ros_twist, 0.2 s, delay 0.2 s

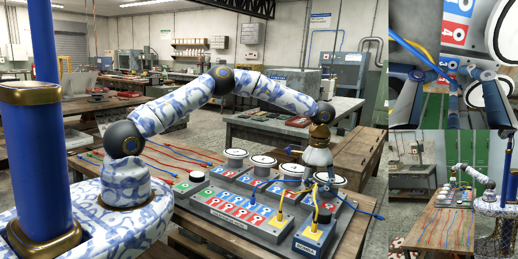R 531 -376 945, 7 -2 -100, 94 -32 7, 27, tips 0 -21 147, 19 11 146, -19 11 147. Base. Camera -373 -605 1363, 74 62 -26, 64 -76 3

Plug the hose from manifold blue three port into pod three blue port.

twist: {linear: {x: -0.005, y: -0.008, z: -0.024}, angular: {x: 0.00, y: 0.00, z: 0.00}}
gripper: {position: 0.015}
thumb: {thumb_x: 0.000, thumb_y: 0.014, thumb_z: 0.000}
index: {index_x: -0.013, index_y: -0.007, index_z: -0.002}
middle: {middle_x: 0.008, middle_y: -0.002, middle_z: 0.000}
cmd_vel: {linear: {x: 0.000, y: 0.000}, angular: {z: 0.00}}
